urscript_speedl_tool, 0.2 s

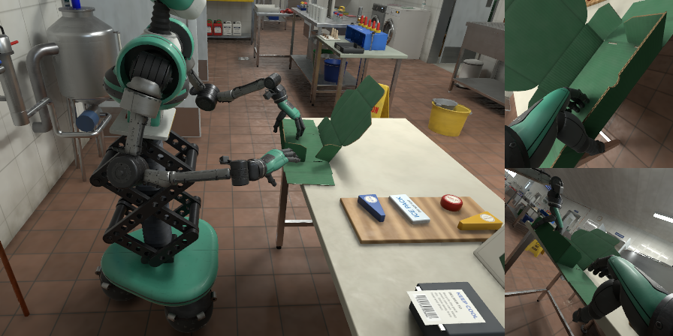R 116 584 1031, 48 75 46, 51 -66 55, 85, tips 14 -4 125, 21 97 126, 4 97 126, -12 97 122, -28 98 106. L 164 601 1378, -11 99 5, -92 -12 37, 82, tips 15 2 124, 21 -97 124, 3 -93 124, -12 -88 122, -28 -90 109. Base. Camera 1402, 2 49 87, 100 -3 0

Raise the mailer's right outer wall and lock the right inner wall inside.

speedl(in_tool([0.078, -0.144, 0.006, -0.43, -0.20, 0.31]), a=5) # right
rq_move(28) # right
set_thumb([0.000, 0.000, 0.000]) # right
set_index([0.000, 0.000, 0.000]) # right
set_middle([0.000, 0.000, 0.000]) # right
set_ring([0.000, 0.000, 0.000]) # right
set_little([0.000, 0.000, 0.000]) # right
speedl(in_tool([0.000, 0.000, 0.000, 0.00, 0.00, 0.00]), a=5) # left
rq_move(42) # left
set_thumb([0.000, 0.000, 0.000]) # left
set_index([0.000, 0.000, 0.000]) # left
set_middle([0.000, 0.000, 0.000]) # left
set_ring([0.000, 0.000, 0.000]) # left
set_little([0.000, 0.000, 0.000]) # left
set_base([0.000, 0.000, 0.00])
